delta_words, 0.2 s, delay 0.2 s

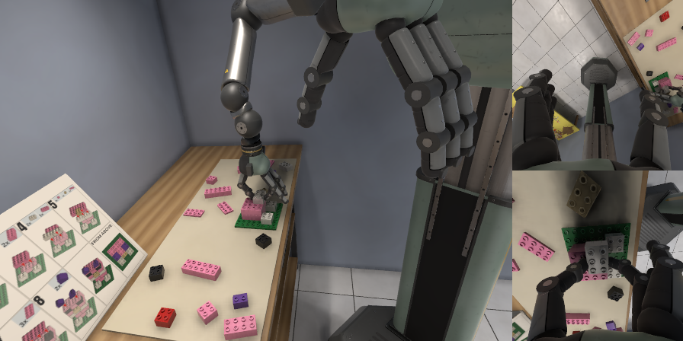R -47 483 754, 1 100 0, 97 -1 -23, 24, tips 0 -21 144, 23 78 145, 0 21 146, -23 86 142. L 92 103 263, 0 100 0, -61 0 79, 126, tips 0 76 145, 23 -74 147, 0 -74 147, -23 -74 147. Base. Camera 555, -5 46 88, 99 11 0

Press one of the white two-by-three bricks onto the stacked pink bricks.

R up 1 tipaway 0 open 1t500499500m500500501r500500500 L left 1 B500500500
